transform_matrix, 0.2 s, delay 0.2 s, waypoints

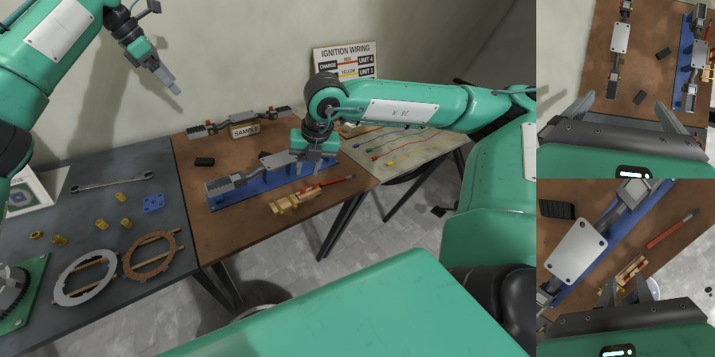R 442 -248 926, 7 -4 -100, -44 -90 0, 34. L 774 56 1083, 6 -42 -91, -99 -14 0, 110. Head -19 46. Camera 132 -27 1272, 66 -22 -72, -32 -95 0
right matrix: 0.894 -0.442 0.071 0.442 -0.441 -0.897 -0.035 -0.248 0.080 0.000 -0.997 0.926; gripper: 0.034
left matrix: 0.125 -0.991 0.056 0.774 -0.896 -0.136 -0.422 0.056 0.425 0.003 -0.905 1.083; gripper: 0.110
head: -0.330 0.801

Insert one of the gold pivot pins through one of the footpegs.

right matrix: 0.994 0.019 0.103 0.387 0.019 -1.000 0.005 -0.178 0.103 -0.003 -0.995 0.890; gripper: 0.035
left matrix: 0.123 -0.991 0.058 0.774 -0.897 -0.136 -0.421 0.056 0.425 0.000 -0.905 1.083
head: -0.333 0.800
